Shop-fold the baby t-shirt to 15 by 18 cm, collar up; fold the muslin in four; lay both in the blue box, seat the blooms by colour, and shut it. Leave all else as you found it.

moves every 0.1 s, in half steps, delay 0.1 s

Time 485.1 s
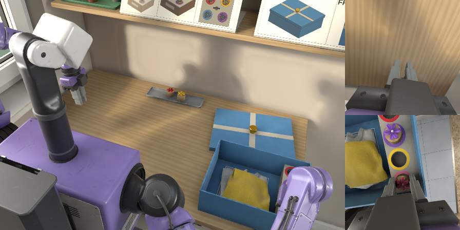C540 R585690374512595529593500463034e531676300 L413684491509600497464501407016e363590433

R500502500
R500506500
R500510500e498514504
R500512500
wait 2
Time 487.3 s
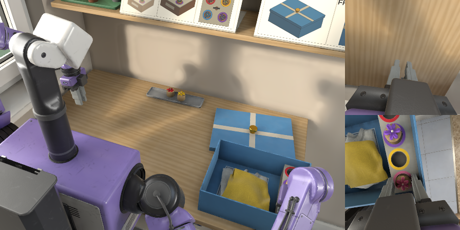C540 R585690373511595529593500463042e531677300 L413684491508600497464501407016e363590433

R500454503
R500452503
R500458503
R498464504
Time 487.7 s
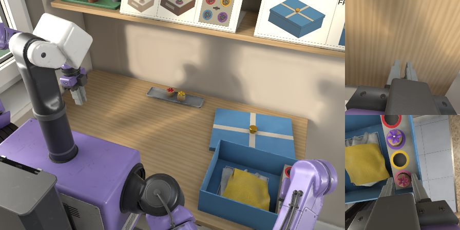C540 R585683374511595529593500463042e533673300 L413684491508600497464501407016e363590433

R494470515
R488474530502500499500
R481478549502498499500
R474480563503498497500
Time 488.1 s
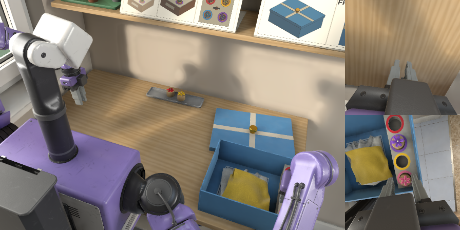C540 R583678377512595529593500463042e537668301 L413684491508600497464501407016e363590433

R468484575e540486527
R464486583504498499500
R462490590504500499500
R459492592504500499503
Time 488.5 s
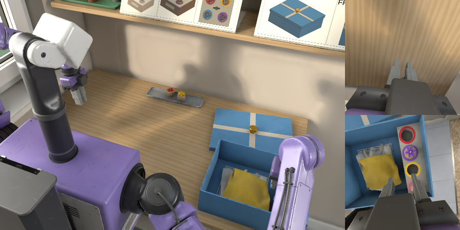C540 R579676387512595530593500464042e541666304 L413684491509600497464501407016e363590433

R457496596504500499500
R453500600504500499500
R448504607504500499500
R441506615504500499500
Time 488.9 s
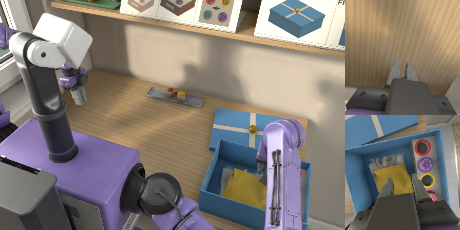C540 R572676403513594532593500463045e551662312 L413684491508600497464501407016e363590433

R435506623506498498500
R430508629
R426510634506500498500
R424512639
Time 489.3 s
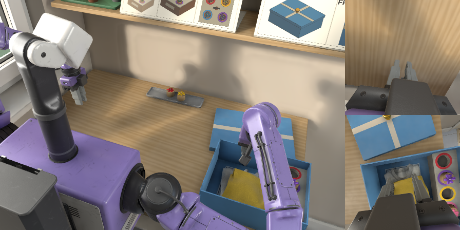C540 R563677422514593534593500464045e560656325 L413684491508600497464501407016e363590433

R423514640506500498500
R423514640
R422514638
R423514634504500499500
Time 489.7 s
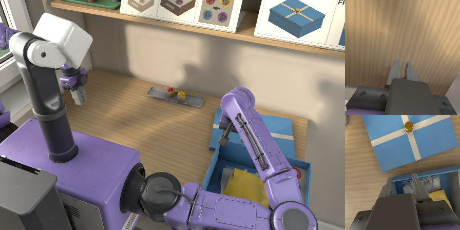C540 R552679443514592535593499464045e567650345 L413684491508600497464501407016e363590433

R425514630506500501500
R429514625507500499500
R432514619e488480628
R432514617e480484627
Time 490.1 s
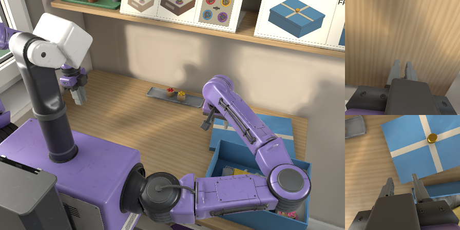C540 R541681461515592537593500464045e568645366 L413684491508600497464501407016e363590433

R431514615504500499500e471488626
R430516614e465492621
R431518612504500499500e458496616
R432518609504500499500e453498610
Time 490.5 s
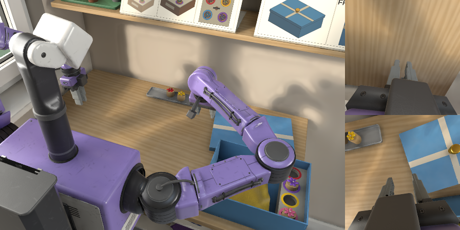C540 R532683476515591538593500464045e565643380 L413684491508600497464501407016e363590433

R435518607504500499500e448500604
R437518603e444502597
R441518599504500499500e441508592
R448518594
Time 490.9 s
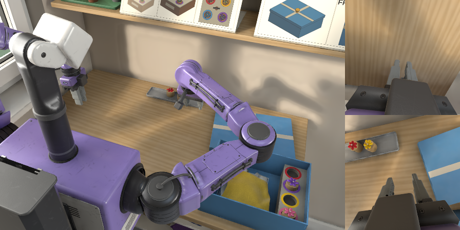C540 R521687494515591539593500464045e555643400 L413684491508600497464501407016e363590433

R457518589
R464516586
R471516582
R475514580
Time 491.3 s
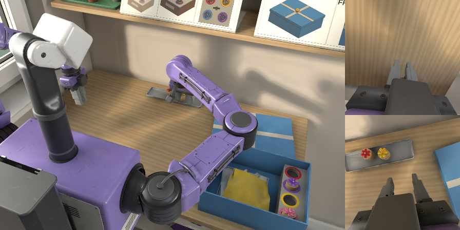C540 R515689507515590540593500464045e546644411 L413684491508600497464501407016e363590433

R479514579
R482512576e435514550
R485512571502500499500e435518547
R488510564
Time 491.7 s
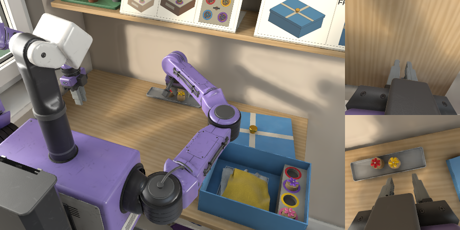C540 R511691518515590540593500464045e536646419 L412684491508600497464501407016e363590433

R492508550
R495506538
hold
hold
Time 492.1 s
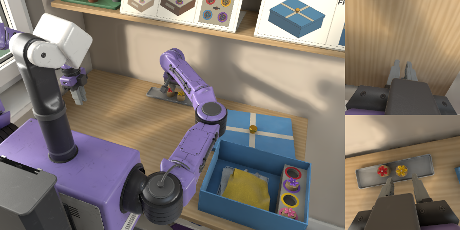C540 R510693525516590540593500464045e529647424 L412684491509600497464501407016e363590433

R501500504
hold
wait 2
R503504503
R503510507
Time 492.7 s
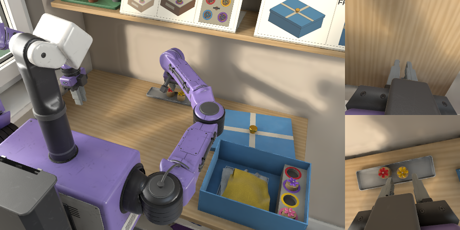C540 R510693526516590541593500464045e529648424 L412684491509600497464501407016e363590433

R507518512
R507526515
R508530517
R508532517
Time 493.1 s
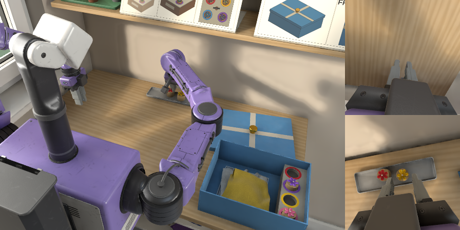C540 R511695527516590541593500464045e527649425 L412684491509600497464501407016e363590433

R508534517
R505534516
R504530515
R504524512
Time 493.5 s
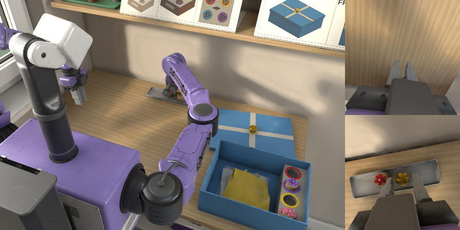C540 R512700530516590540593500464045e525651426 L413684491509600497464501407016e363590433

R502516506
hold
hold
hold
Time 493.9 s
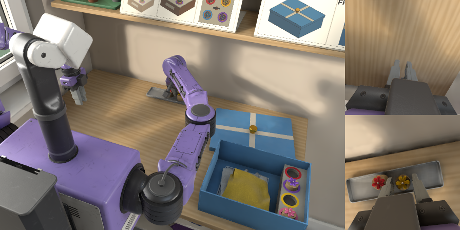C540 R512703531516590541593500464045e523652427 L412684491509600497464501407016e363590433

hold
R500500500500500500494
hold
R500500500500500500494
hold
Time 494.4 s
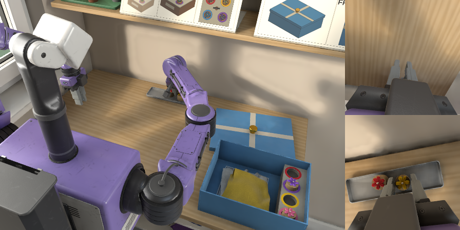C540 R512703531516590541593500464035e523652427 L412684491509600497464501407016e363590433

R500500500500500500494
hold
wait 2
R500490497
R498480494e509498495
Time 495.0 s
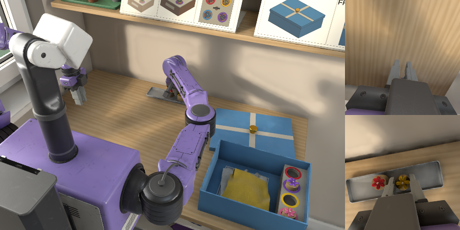C540 R512703531516590541593500464034e523652427 L412684491509600497464501407016e363590433

R497464490
R496454485
R498452478
R501454473
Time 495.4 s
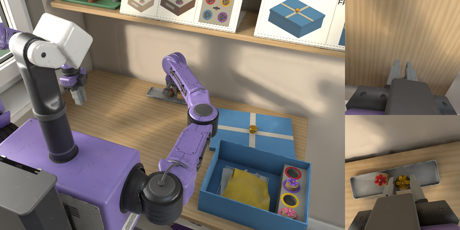C540 R512697529516590541593500464034e525650426 L412684491509600497464501407016e363590433

R507462461
R511470447
R519476431e574484455
R526478417e586490441
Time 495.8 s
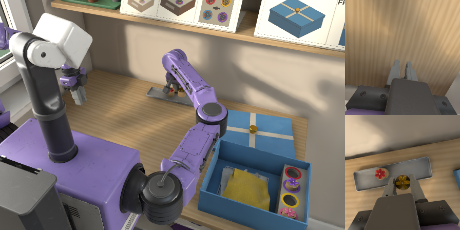C540 R513692523516590541593500464034e533647421 L412684491509600497464501407016e363590433

R531480405
R535480397
R538480392
R540480388
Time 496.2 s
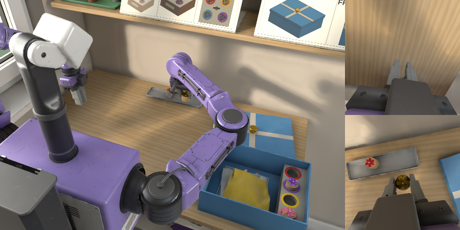C540 R517689510516590541593500464034e543646414 L413684491509600497464501407016e363590433

R543480388e575492408
R546480391e568496406
R550478393e563500403
R554474392e558498397
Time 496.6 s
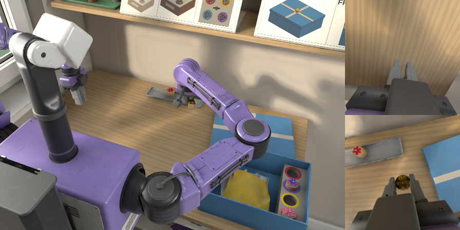C540 R524686492516590541593500464034e557644397 L413684491509600497464500407016e363590433

R561470391e553496390
R565468390e547504387
R571468388
R576470387
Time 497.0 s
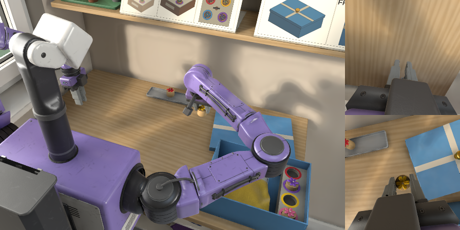C540 R533681476516590541593500464034e565644381 L413684491509600497464501407016e363590433

R580472386
R580474383
R580476383
R580482383
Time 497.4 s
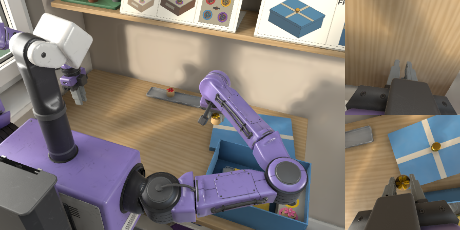C540 R545677459516590541593500464034e568646361 L413684491509600497464501407016e363590433

R579486385
R576492384
R576496381
R575500377
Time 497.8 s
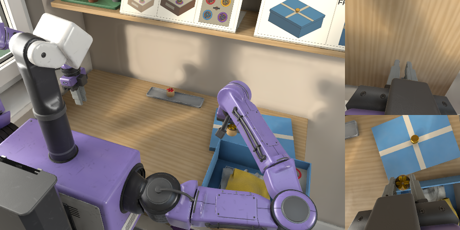C540 R556676442516590541593500464034e566651341 L413684491509600497464500407016e363590433

R577500373
R579500369e442544375
R581500368
R579500369
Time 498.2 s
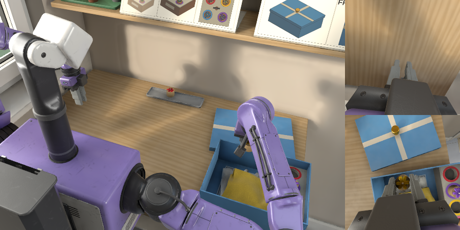C540 R567675423516590541593500464034e559658323 L413684491509600497464501407016e363590433

R577502373
R572502380
R567502389
R560500400
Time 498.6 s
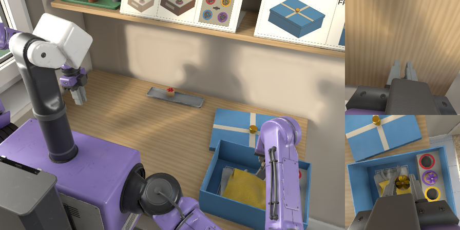C540 R578676405516590541593500464034e549663310 L413684491509600497464501407016e363590433

R553500413
R546502427
R539508437
R536514445500500500500
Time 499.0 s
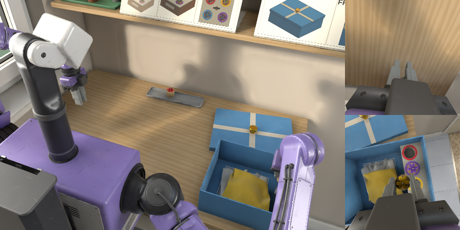C540 R585676394516590541593500464034e544666306 L413684491509600497464501407016e363590433

R529518456
R522522467
R512524480
R507528489
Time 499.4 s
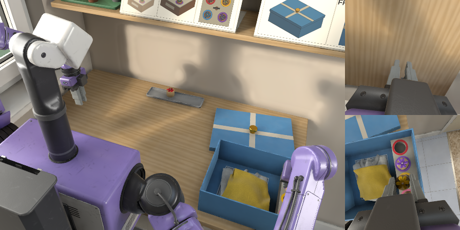C540 R589678387516590541593500464034e540669303 L413684491509600497464501407016e363590433

R502530496
R500532500
R500528500
R500524500
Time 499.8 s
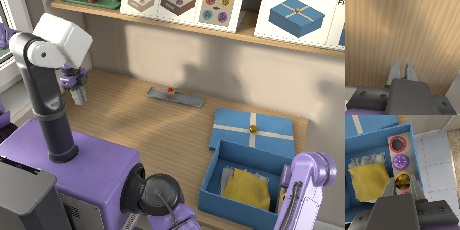C540 R590683387516590541593500464034e538671302 L413684491509600497464501407016e363590433

hold
R500508500
hold
hold
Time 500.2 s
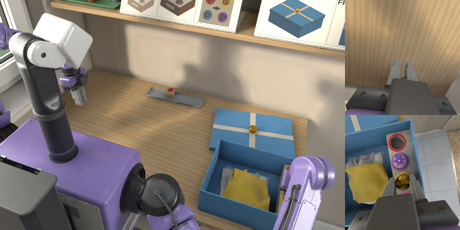C540 R590685387516590541593500464034e537672302 L413684491508600497464501407016e363590433

hold
R500502500e500510503
R500506500
R500510500
R500514500
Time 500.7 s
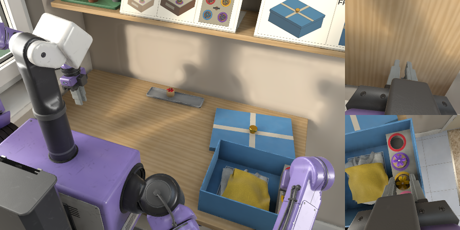C540 R590686386516590541593500464034e537673302 L413684491509600497464501407016e363590433

R500516500
R500516500
R500516500
R499516498
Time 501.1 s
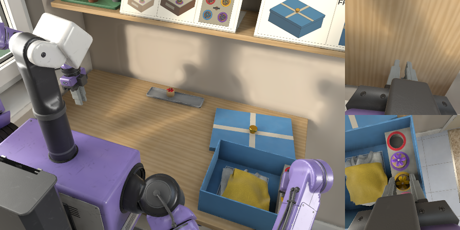C540 R590688387516590541593500464034e536674302 L413684491508600497464501407016e363590433

R499518498
R500518500
R500516500
R500518500
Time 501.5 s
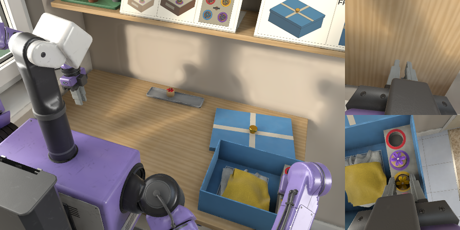C540 R590690386516590541593500464034e535675302 L412684491509600497464501407016e363590433

hold
hold
hold
hold
R501510502
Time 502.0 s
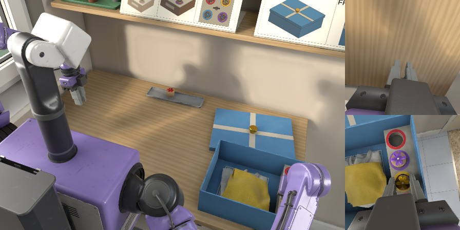C540 R590690386517589542593499464034e535675302 L412684491509600497464501407016e363590433

R501504502497500503510
R501502502497500503508
R501496502
hold
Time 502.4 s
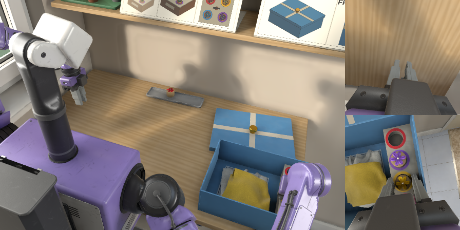C540 R590691386516590541593500464042e536675302 L413684491508600497464501407016e363590433

hold
hold
hold
hold
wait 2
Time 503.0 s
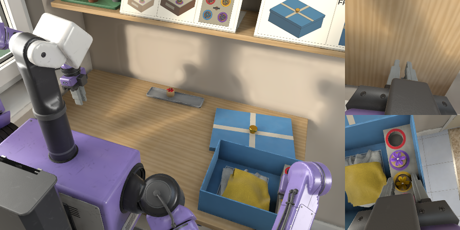C540 R590690386516590541593500464042e536674302 L413684491509600497464501407016e363590433

R499492498
R499484498
R499472496
R499462496
R498454494
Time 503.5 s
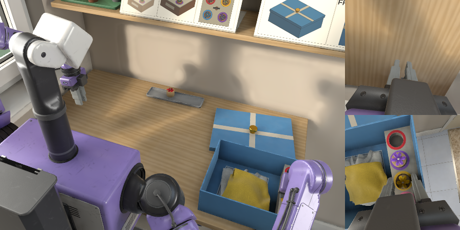C540 R590687386516590541593500464042e536673302 L413684491508600497464501407016e363590433

R496452495
R494458502
R492464512500498500500
R482470532
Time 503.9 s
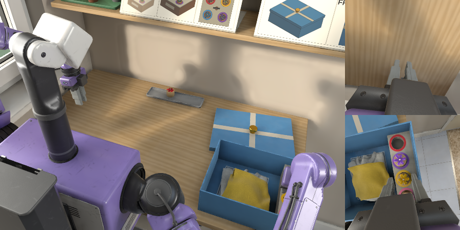C540 R589680386516590541593500464042e538670302 L413684491509600497464501407016e363590433

R473474553500496500503
R464480573e541480528
R455482588500496500500e550478539
R449488596500496500500
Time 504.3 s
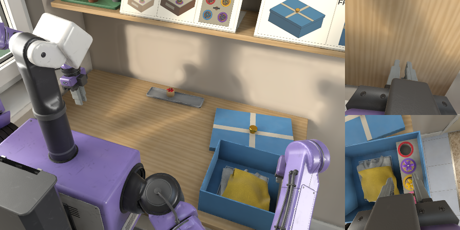C540 R585677393515590541594500465045e542667304 L413684491508600497464501407016e363590433

R446492598502494499500
R440498600503494500500
R435502604503492500500
R429504609503492500503
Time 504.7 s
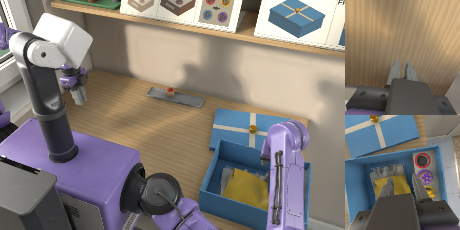C540 R578676408514590541595500468045e549664311 L413684491508600497464501407016e363590433

R421506613503492500500
R415508618503492500500
R411510621504492499500
R406510625504492499500
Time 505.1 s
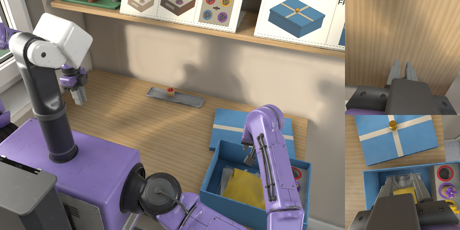C540 R565677427513589543596500472048e560657325 L413684491508600497464501407016e363590433

R404512627504492499500
R403514628504490499500
R403514628504490499500
R404514627506490498500
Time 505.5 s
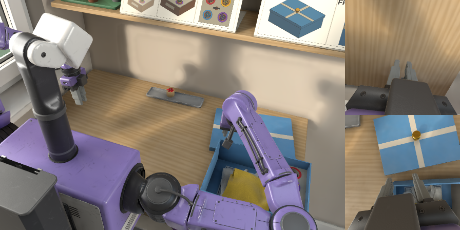C540 R551679446511589545597500476048e567650343 L413684491508600497464501407016e363590433

R407514624506490498500
R409514623507490499500e501476638
R411514621506490501500
R411516621506488501500
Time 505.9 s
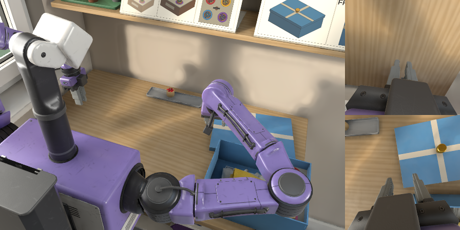C540 R539681462510588547598499480048e568646358 L413684491508600497464501407016e363590433

R412516623506488501500
R410518624507488499500
R412518623507488499500e457496628
R413520622507488499500e450504623
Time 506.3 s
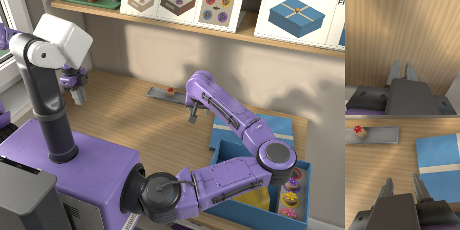C540 R524684483507587550599500487048e564643384 L413684491508600497464501407016e363590433

R416520619506488501500e442508619
R421520615506488501500e437508610
R429520612504490499500e434508600
R439518606e432512591
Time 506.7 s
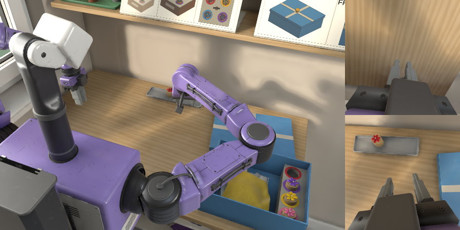C540 R512687500504586552600500493048e555644401 L413684491508600497464501407016e363590433

R448516601504496499500
R457516599
R461516598
R467516599
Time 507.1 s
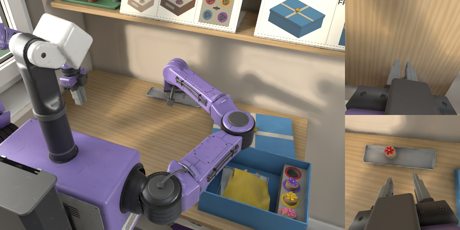C540 R505690515503585553600500494048e544646413 L413684491508600497464501407016e363590433

R470516594
R476514584e420522557
R480512570
R488508551
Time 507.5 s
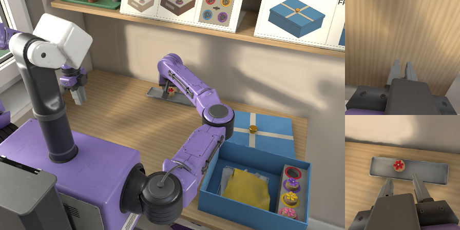C540 R500692527503585553600500495048e535647420 L412684491508600497464501407016e363590433

R495504532
hold
hold
hold
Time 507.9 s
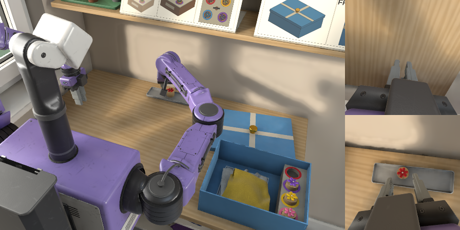C540 R499693532503585553600500494048e528649425 L412684491509600497464501407016e363590433

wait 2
R501506504
R501510507
R503518513
R501524517
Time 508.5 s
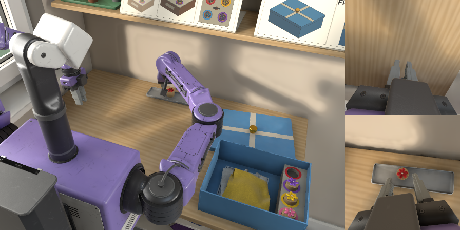C540 R499694532503585553600500494048e528649425 L413684491509600497464501407016e363590433

R502528519
R501530520
R501532520
R502532519
